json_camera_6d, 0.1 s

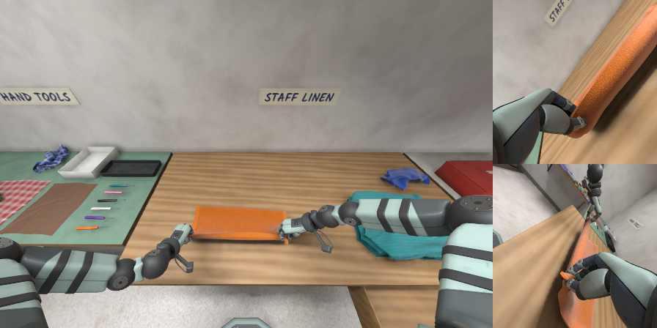R 156 287 654, -7 73 68, -98 -17 8, 0, tips 16 39 102, 22 48 105, 4 48 105, -10 44 102. L -219 284 658, 3 52 85, -13 85 -52, 0, tips 13 -32 105, 18 -45 106, 3 -43 106, -11 -38 103. Base. Head 0 42. Camera 1536, 0 -74 -67
{"right": {"position": [0.156, 0.287, 0.654], "rotation": [-0.174, 0.664, -0.727, -0.982, -0.170, 0.079], "gripper": 0.000, "thumb": [0.016, 0.039, 0.102], "index": [0.022, 0.048, 0.105], "middle": [0.004, 0.048, 0.105], "ring": [-0.010, 0.044, 0.102]}, "left": {"position": [-0.219, 0.284, 0.658], "rotation": [0.991, 0.096, -0.098, -0.133, 0.847, -0.515], "gripper": 0.000, "thumb": [0.013, -0.032, 0.105], "index": [0.018, -0.045, 0.106], "middle": [0.003, -0.043, 0.106], "ring": [-0.011, -0.038, 0.103]}, "base": [0.000, 0.000, 0.000], "head": [-0.002, 0.735]}

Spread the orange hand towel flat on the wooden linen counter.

{"right": {"position": [0.157, 0.308, 0.654], "rotation": [-0.182, 0.659, -0.730, -0.982, -0.162, 0.099], "gripper": 0.000, "thumb": [0.017, 0.058, 0.091], "index": [0.017, 0.033, 0.098], "middle": [0.003, 0.041, 0.102], "ring": [-0.010, 0.044, 0.102]}, "left": {"position": [-0.220, 0.305, 0.658], "rotation": [0.989, 0.106, -0.100, -0.143, 0.835, -0.531], "gripper": 0.000, "thumb": [0.017, -0.065, 0.088], "index": [0.016, -0.024, 0.096], "middle": [0.004, -0.033, 0.101], "ring": [-0.011, -0.038, 0.103]}, "base": [0.000, 0.000, 0.000], "head": [-0.002, 0.736]}
